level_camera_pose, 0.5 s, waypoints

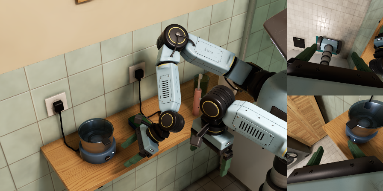R -62 913 856, -75 66 -9, -15 -4 99, 78. L 185 753 688, 0 100 0, -59 0 81, 110. Camera 1020, 0 61 80, 100 0 0
R484728464425566491485496599078 L546688422500600500441500581110

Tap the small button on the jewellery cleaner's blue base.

R488722463427568489482496598110
